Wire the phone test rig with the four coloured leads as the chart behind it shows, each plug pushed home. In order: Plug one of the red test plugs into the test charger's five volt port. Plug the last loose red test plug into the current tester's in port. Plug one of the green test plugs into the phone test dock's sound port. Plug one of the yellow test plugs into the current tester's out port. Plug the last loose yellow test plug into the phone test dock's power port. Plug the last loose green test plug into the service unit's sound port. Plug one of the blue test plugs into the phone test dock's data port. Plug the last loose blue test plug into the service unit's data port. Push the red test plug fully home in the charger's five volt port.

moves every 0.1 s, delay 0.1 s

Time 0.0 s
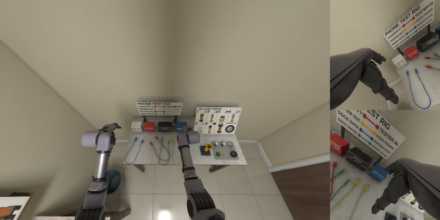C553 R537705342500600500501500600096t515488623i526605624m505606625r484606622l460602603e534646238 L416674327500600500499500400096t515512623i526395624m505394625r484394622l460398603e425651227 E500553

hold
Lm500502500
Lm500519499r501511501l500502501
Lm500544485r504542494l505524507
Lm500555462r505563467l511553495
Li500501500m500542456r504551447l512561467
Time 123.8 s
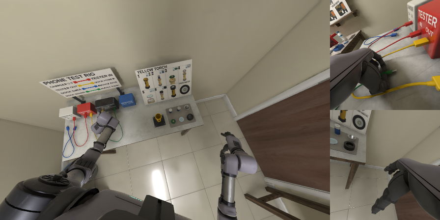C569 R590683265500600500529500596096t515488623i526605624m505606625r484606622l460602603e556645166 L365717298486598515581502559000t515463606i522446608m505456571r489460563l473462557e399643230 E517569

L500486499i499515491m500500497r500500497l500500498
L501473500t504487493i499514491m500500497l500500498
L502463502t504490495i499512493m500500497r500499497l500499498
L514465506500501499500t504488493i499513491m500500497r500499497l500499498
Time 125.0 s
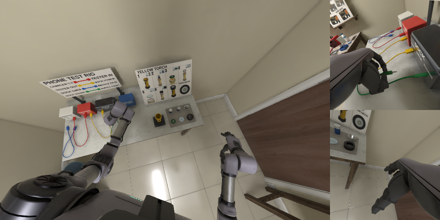C569 R590683265500600500529500596096t515488623i526605624m505606625r484606622l460602603e556645166 L398701311490598516585500553000t514463607i522446609m505455563r488457555l472460551e420648236 E517569

L545506518501503499500t503494497
L535513513
L520520507
L506518502t502492497m500500501
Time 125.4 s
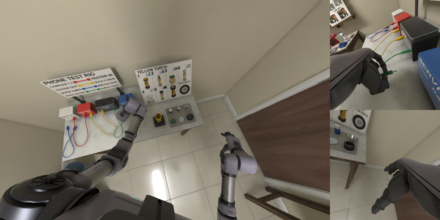C569 R590683265500600500529500596096t515488623i526605624m505606625r484606622l460602603e556645166 L418705319491598517587499550000t515464607i521446609m505455562r488457555l472460550e438647244 E517569

L500509500
Lt502493497
hold
hold
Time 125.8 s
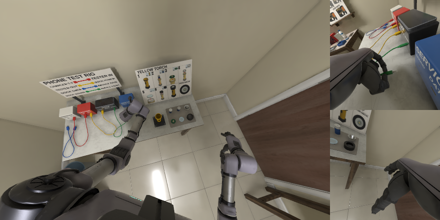C569 R596684263500600500529500596096t515488623i526605624m505606625r484606622l460602603e563645164 L425709317491598518586498551000t514463608i522446609m505455563r488457555l472460550e445648242 E517569

hold
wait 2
L497500508499500499500
L495500516497500499500
L493499522497499499500
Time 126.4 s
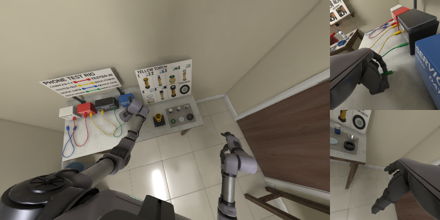C569 R590683265500600500529500596096t515488623i526605624m505606625r484606622l460602603e556645166 L418708320492598517587498550000t514464608i522446609m505455563r488457555l472460550e438647245 E517569

L494500522497499499500
L495500517
L497500512t503493496
L499500506t503494497i500506496
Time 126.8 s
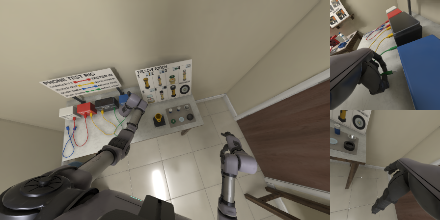C569 R590683265500600500529500596096t515488623i526605624m505606625r484606622l460602603e556645166 L416708329493599513586499551000t514464608i522446609m505455563r488457555l472460550e438643256 E517569

hold
hold
hold
hold
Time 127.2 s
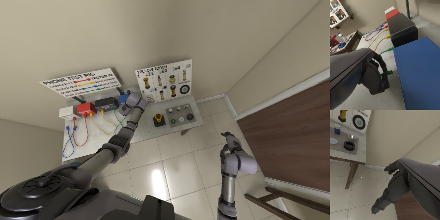C569 R590683265500600500529500596096t515488623i526605624m505606625r484606622l460602603e556645166 L415708330493599513586499551000t515464607i522446609m505455563r488457555l472460550e438643258 E517569

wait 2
L500500503
L500500506
L499499507
L499499506
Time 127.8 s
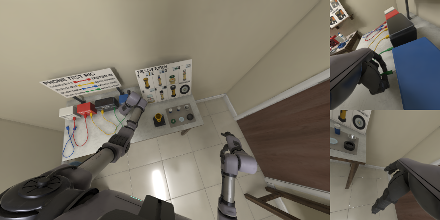C569 R590683265500600500529500596096t515488623i526605624m505606625r484606622l460602603e556645166 L415709331493599513586499551000t515464607i522446609m505455563r488457555l472460550e438642259 E517569

L498500505
L498500505
hold
hold
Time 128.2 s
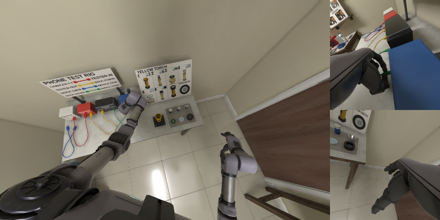C569 R590683265500600500529500596096t515488623i526605624m505606625r484606622l460602603e556645166 L415708333493599513586499551000t515464607i522446609m505455563r488457555l472460550e438641262 E517569

Lt502492496i499508495
Lt503490495i499510494
L500499503t503487493i499512492
L499499506500499500500t504486492i499514491
L499498510t504484491i499515490
L498497511500499500500
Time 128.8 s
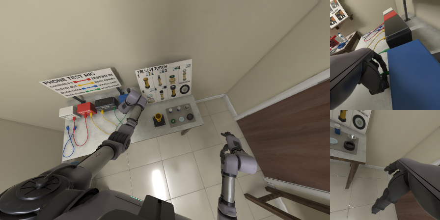C568 R597687267500600500530500595096t515488623i526605624m505606625r484606622l460602603e563648168 L422712337493599513586499551000t514463607i522446609m505455563r488457555l472460550e446644265 E517569

L497497510i499515489
L496497510
L496496510501501500500
hold
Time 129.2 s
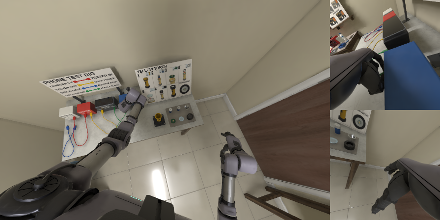C568 R597687267500600500530500595096t515488623i526605624m505606625r484606622l460602603e563648168 L422712339493599512586500552000t511462607i522446609m505455563r488457555l472460550e446642269 E517569

hold
L500497508501499500500
L503497508501497500500
L504497508501497500500t509485491
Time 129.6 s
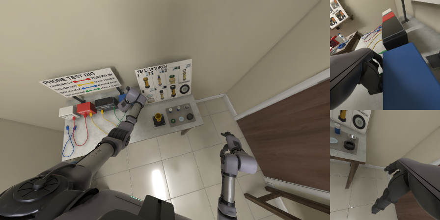C568 R597687267500600500530500595096t515488623i526605624m505606625r484606622l460602603e563648168 L421712340493599512586500552000t511462607i522446609m505455563r488457555l472460550e446642269 E517569

L503497508500498500500
L501497507500500500500
L499497506501502500500
hold
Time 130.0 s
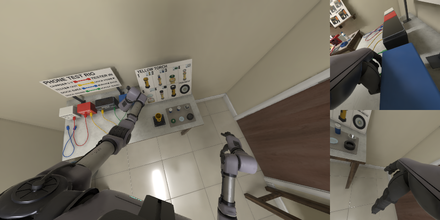C569 R596688271500600500528500596096t515488623i526605624m505606625r484606622l460602603e564649172 L419712341492599511583500556000t512462607i522445610m505455563r488457555l472460550e445641273 E517569

hold
hold
L500498504
L500498502500501500500
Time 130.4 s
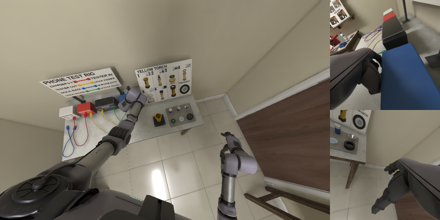C568 R597687267500600500530500595096t515488623i526605624m505606625r484606622l460602603e563648168 L422712340492599512585500553000t512462607i522445610m505455563r488457555l472460550e446641271 E517569

L500500500500502500500
L499501498500503500500
L500501497
L500501498t507489494i499513492m500500499
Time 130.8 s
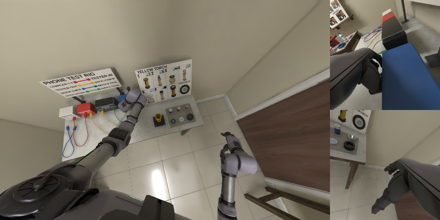C569 R590683265500600500529500596096t515488623i526605624m505606625r484606622l460602603e556645166 L414708337493599513586500551000t513462607i522445610m505455563r488457555l472460550e438639266 E517569

Li499513491
Li499512492
Lt504491495i499510494
Lt502497498i500503498
L499501500t499500500i500499500
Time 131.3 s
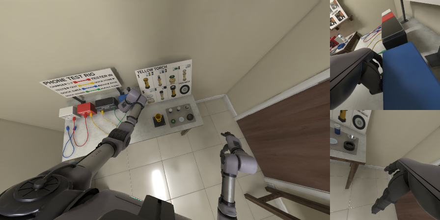C569 R590683265500600500529500596096t515488623i526605624m505606625r484606622l460602603e556645166 L414708337493599513586500551000t514463607i522445610m505455562r488457555l472460550e438639265 E517569

Lt500501500
L500500500i500499500
L500500500t500501500i500499500
Lt500503500i500497500
Lt501506500i501493500m500501504r500501503l500501502
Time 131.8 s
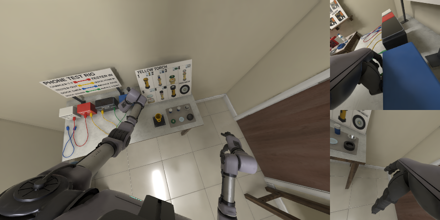C569 R590684265500600500529500596096t515488623i526605624m505606625r484606622l460602603e556645166 L414708337493599513586500551000t514464607i522444610m505455562r488457555l472460550e438639266 E517569

L500499500t501506501i500495500m500502507r500503506l501502505
L501491495t501502501m500502508r500502507l501502506
L503484489m500501507r500502506l500502505
L506485478m500499505r500501505l500501504
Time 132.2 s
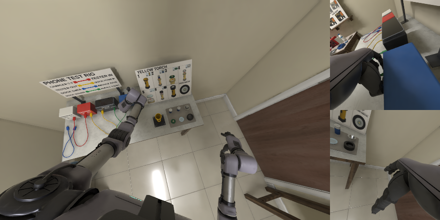C569 R590683265500600500529500596096t515488623i526605624m505606625r484606622l460602603e556645166 L414707336493599513586500551007t515470608i522438610m505457568r489459561l473462555e438639264 E517569

L508489470l500500503
L507493470m500499502r500500502
L506495477
L503497489
